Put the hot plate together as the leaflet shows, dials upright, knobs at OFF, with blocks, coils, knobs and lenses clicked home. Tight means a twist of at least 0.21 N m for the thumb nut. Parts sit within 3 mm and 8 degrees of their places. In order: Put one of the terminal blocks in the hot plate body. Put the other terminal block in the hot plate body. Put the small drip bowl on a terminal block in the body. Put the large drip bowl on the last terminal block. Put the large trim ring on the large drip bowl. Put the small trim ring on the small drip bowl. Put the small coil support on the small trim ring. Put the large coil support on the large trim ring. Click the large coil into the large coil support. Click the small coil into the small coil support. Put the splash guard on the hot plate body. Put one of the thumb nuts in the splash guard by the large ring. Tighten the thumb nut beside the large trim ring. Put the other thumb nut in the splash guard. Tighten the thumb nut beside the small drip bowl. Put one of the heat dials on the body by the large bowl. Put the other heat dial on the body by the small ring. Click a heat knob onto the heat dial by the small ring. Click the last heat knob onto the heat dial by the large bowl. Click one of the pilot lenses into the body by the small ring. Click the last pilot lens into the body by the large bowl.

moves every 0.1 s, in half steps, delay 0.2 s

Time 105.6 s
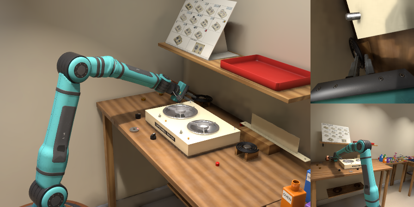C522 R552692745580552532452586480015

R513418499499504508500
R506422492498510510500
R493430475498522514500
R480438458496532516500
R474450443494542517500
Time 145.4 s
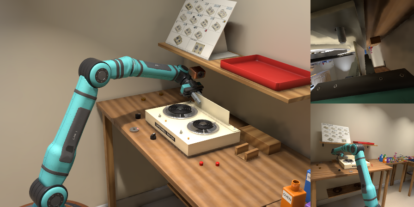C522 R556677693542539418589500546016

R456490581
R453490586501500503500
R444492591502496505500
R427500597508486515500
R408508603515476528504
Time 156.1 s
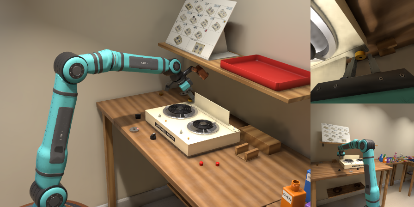C522 R548684720555583512479500598033

R450496483
R474496480
R507496487
R534498495
R552500505
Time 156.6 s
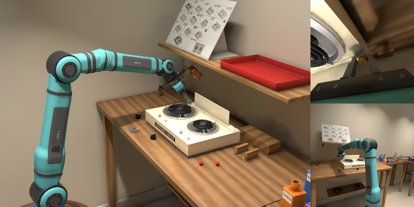C522 R540684718556582512479500598033

R557498510
R542498515
R520496521
R487496514
R462496504
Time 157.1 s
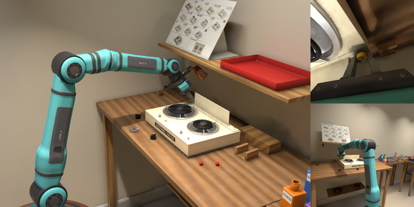C522 R548684719555583512479500598033

R444496494
R437496489
R450496483
R474496480
R507498487
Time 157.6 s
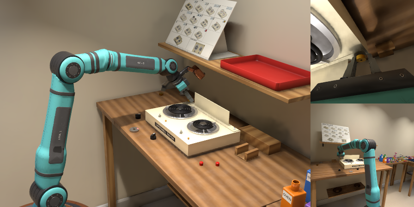C522 R543684719556582511479500598033

R534498495
R552500505
R557498510
R541498517
R520498519
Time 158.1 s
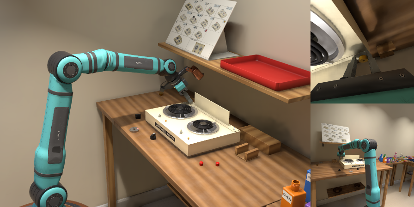C522 R545684718555582512479500598033

R487496514
R460496504
R444496494
R437496489
R450496483
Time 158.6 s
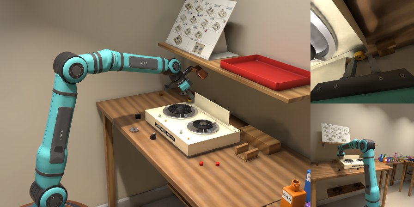C522 R547684720555582512479500598033

R474496480
R507496485
R534498495
R552500505
R557498510
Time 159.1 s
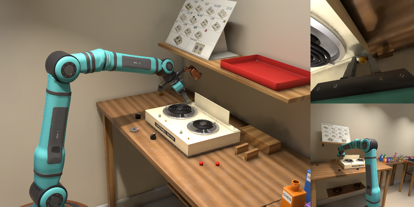C522 R540684717556582512479500598033

R544498516
R520498519
R487496514
R460496504
R444496494
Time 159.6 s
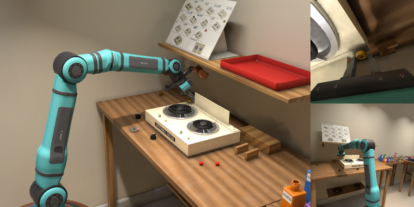C522 R549684719555583512479500598033

R437496489
R452496484
R474496480
R507496487
R534498495
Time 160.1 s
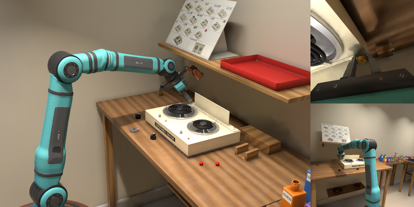C522 R541684719556582512479500598033

R552500505
R553498509
R523496507
R491496504
R473496502
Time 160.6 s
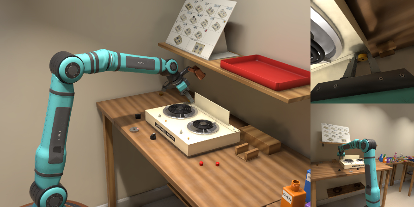C522 R546684718555583512479500598033

hold
hold
hold
hold
hold
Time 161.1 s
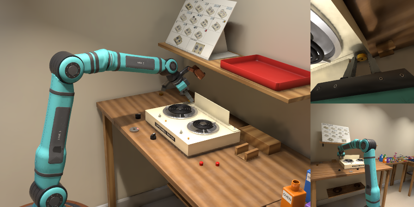C522 R544684719556582512479500598033

R478498495
R463498492
R462496488
R479496485
R508496491
R535500499
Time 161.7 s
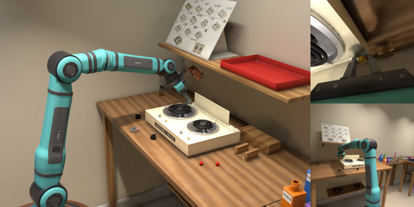C522 R541684718555582512479500598033

R552500507
R559498511
R544498516
R520496519
R489496514
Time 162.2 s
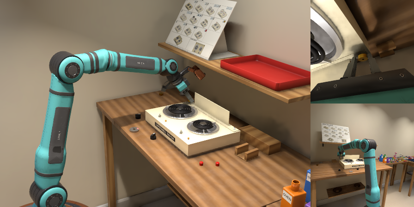C522 R546684718555583512479500598033

R462494504
R444496494
R437496489500500500500
R450496483
R474496480
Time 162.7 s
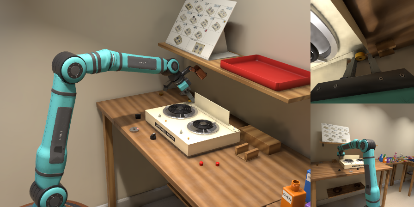C522 R546684720556582512479500598033

R507496485
R534498495
R552500505
R557500510
R542498515
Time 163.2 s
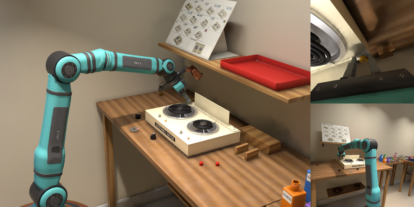C522 R541684717555582512479500598033

R520496519
R489496514
R462496504
R444496494
R437496489
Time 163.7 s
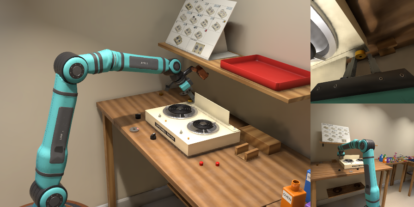C522 R548684720555583511479500598033

R450496483
R474496480
R507498485
R534498495
R552500505
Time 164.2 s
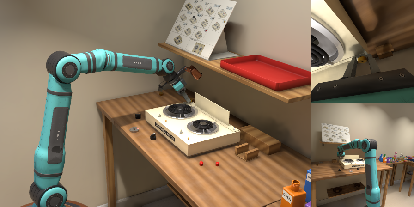C522 R540684718556582512479500598033

R557498510
R544498516
R520498519
R489496514
R460496504
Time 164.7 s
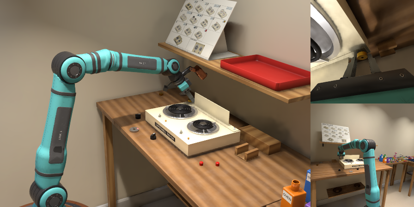C522 R548684719555583512479500598033

R444496494
R437496489
R450496483
R474496480
R507496485
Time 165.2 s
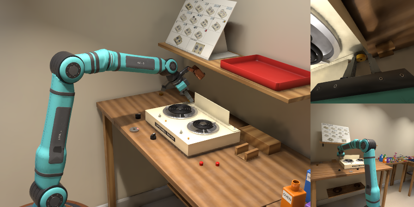C522 R543684719556582511479501598033

R536498495
R552500505
R557500510
R544500516
R520496519
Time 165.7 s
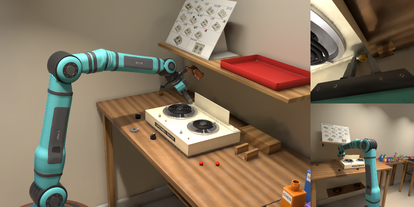C522 R545684718555583512479500598033

R489496514
R460496504
R444496494
R437496489
R452496484
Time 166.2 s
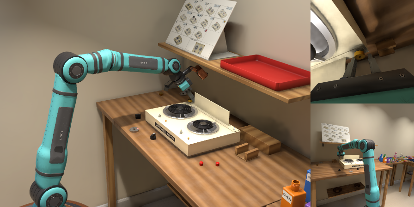C522 R547684720555583511479501598033

R476496480
R507498485
R534498495
R552500505
R553498509
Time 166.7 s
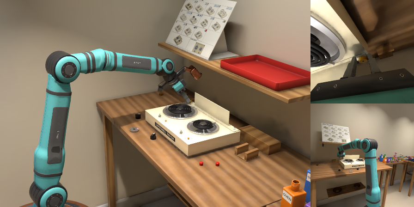C522 R541684717555582512479500598033

R525498507
R491498504
R473496500
hold
hold
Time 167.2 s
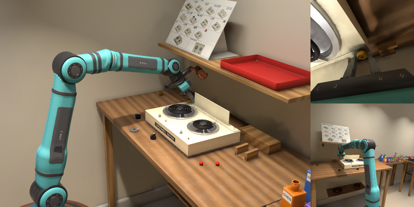C522 R547684719555583512479500598033

hold
hold
hold
R478496497
R462498494
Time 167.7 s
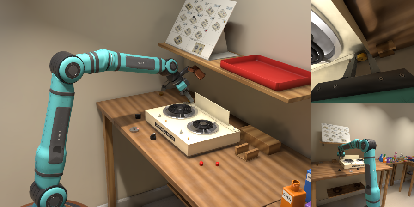C522 R544684719555583512479500598033

R461496490
R477496485
R508496491
R535498499
R554500507
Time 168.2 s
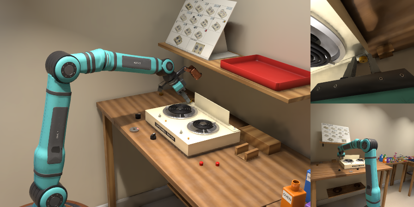C522 R540684717555582512479500598033

R559500511
R544500516
R520498519
R487496514
R460496504
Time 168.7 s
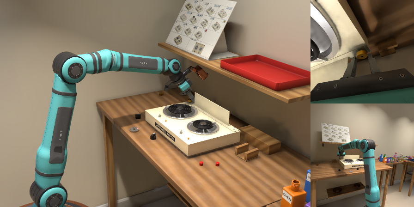C522 R549684719555583512479500598033

R444496494
R439496489
R452496484
R476496480
R505496487
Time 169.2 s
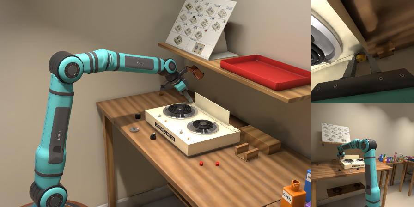C522 R542684719556582511479501598033

R534498495
R552500505
R557498510
R542498515
R520496519
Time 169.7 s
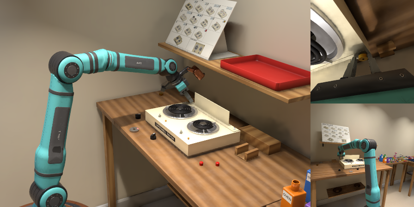C522 R545684718555583512479500598033

R487496514
R460496504
R444496494
R440496491
R469496491
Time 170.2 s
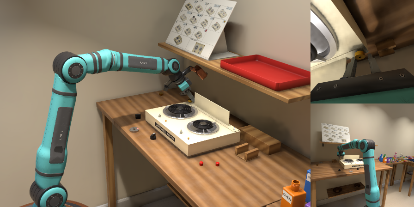C522 R547684720555582511479501598033

R503498495
R521498498
hold
hold
hold
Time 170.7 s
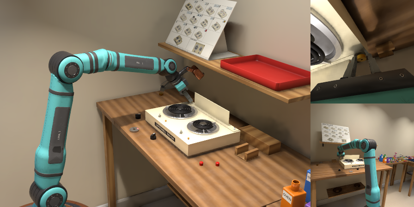C522 R544684719555582511479501598033

hold
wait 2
R498498500500486500500
R498498500500472500500
R498496500500458500500
R498496499500452500500
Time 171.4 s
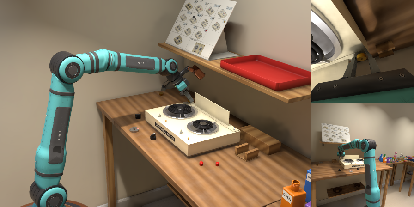C522 R544684719555583513476500597033

R497496501500450500500
R497496501501452498500
R497496501501464498500
hold
hold
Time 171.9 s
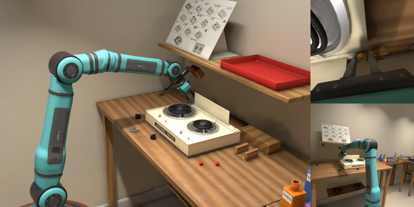C522 R544684719548583530446501584033

R500496500500498500467
hold
hold
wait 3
R498498499500510500500
R498498499500520500500
